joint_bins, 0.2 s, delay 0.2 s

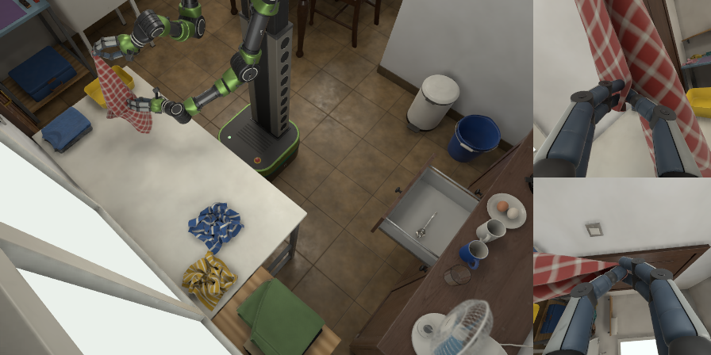R joints -26 12 127 -41 -100 34, 609 -174 816, 87 -50 3, -3 2 100, 0, tips 0 -2 145, 12 4 147, -12 3 146. L joints -21 13 62 88 -59 -41, 609 -140 534, 69 -70 19, -56 -68 -48, 0, tips 0 7 147, 12 -5 148, -12 -5 148. Torso joints 843. Base. Camera 883 993 1827, -29 -31 -91, -68 73 -3

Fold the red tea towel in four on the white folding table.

128 128 128 128 128 128 0 128 128 128 128 128 128 128 128 128 128 128 128 128 128 128 0 128 115 119 128 139 122 128 139 122 128 128 128 128
